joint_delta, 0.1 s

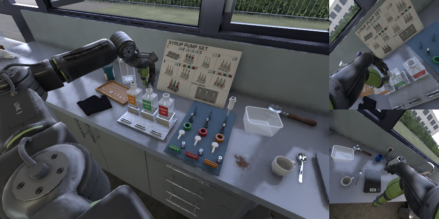R joints 98 23 -61 80 -120 100 -133, 585 -108 372, 0 0 -100, 100 0 0, 96, tips 15 -12 123, 21 106 124, 4 106 125, -13 107 122, -28 104 102. L joints 95 95 -87 99 74 -63 27, 432 563 203, 1 1 -100, -94 -35 -2, 12, tips 15 -32 124, 24 -59 125, 5 -59 125, -10 -42 56, -22 -42 51. Torso joints 450. Base. Head 48 41. Camera 79 65 578, 50 56 -66, 74 -67 0

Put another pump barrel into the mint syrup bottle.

L484504488502494528507488t500485495i498508497m501507496r500499499l501501501
